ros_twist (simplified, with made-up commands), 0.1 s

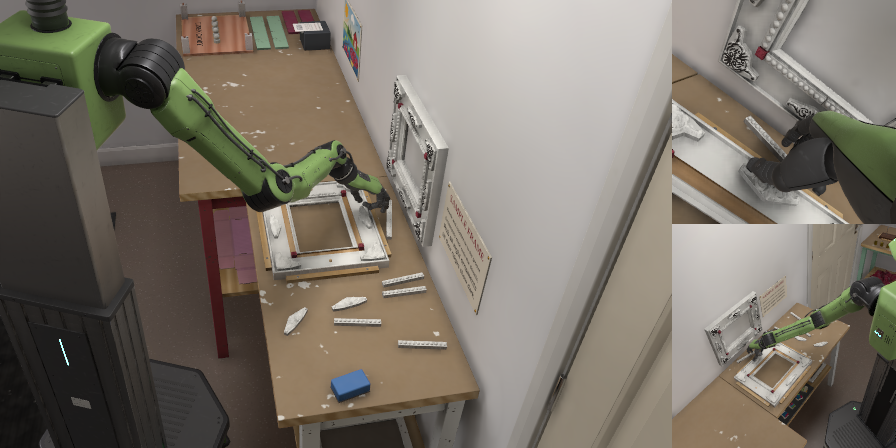R 457 -566 60, 0 -3 -100, 42 -91 2, 41, tips 52 42 119, 26 102 123, 7 96 129, -10 39 84. Base. Camera -935 -747 1171, 75 14 -64, 21 -98 3

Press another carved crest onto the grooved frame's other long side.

twist: {linear: {x: 0.000, y: 0.000, z: 0.000}, angular: {x: 0.00, y: 0.00, z: 0.00}}
gripper: {position: 0.030}
thumb: {thumb_x: -0.131, thumb_y: 0.153, thumb_z: -0.126}
index: {index_x: 0.001, index_y: 0.018, index_z: -0.018}
middle: {middle_x: -0.005, middle_y: 0.051, middle_z: -0.032}
ring: {ring_x: -0.013, ring_y: 0.291, ring_z: -0.191}
cmd_vel: {linear: {x: 0.000, y: 0.000}, angular: {z: 0.00}}
